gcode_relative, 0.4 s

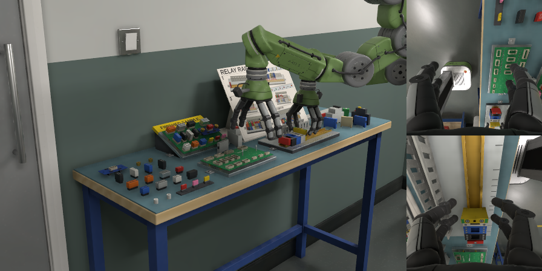R 393 105 57, 1 8 -100, -100 0 -1, 64, tips 18 -40 147, 18 40 147, -18 41 147, -18 -42 147. L 279 519 163, 0 0 -100, 100 -4 0, 126, tips 18 74 147, 18 -74 147, -18 -74 147, -18 74 147. Base. Camera -569 1529 545, 70 -66 -29, -69 -73 -1

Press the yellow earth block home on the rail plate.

T1 G91 G1 X-0.1 Y-0.1 Z23.4 A0.0 B0.0 C0.0 S45.5
T1 M100 (thumb) 0.0 11.2 0.0
T1 M100 (index) 0.0 -11.3 0.0
T1 M100 (middle) 0.0 -10.6 0.0
T1 M100 (ring) 0.0 10.9 0.0
